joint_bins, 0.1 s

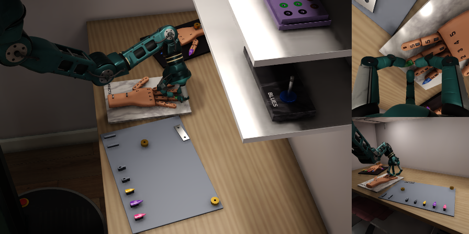R joints -25 43 59 -41 -103 -95, 578 157 34, 0 0 -100, -36 93 0, 24, tips 0 -21 137, 17 10 136, -17 10 137. Torso joints 610. Base. Camera 336 -1238 1389, 12 69 -72, 99 -17 0

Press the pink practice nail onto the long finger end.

128 128 126 128 129 129 43 128 128 128 128 128 128 128 128 128 131 128 128 128
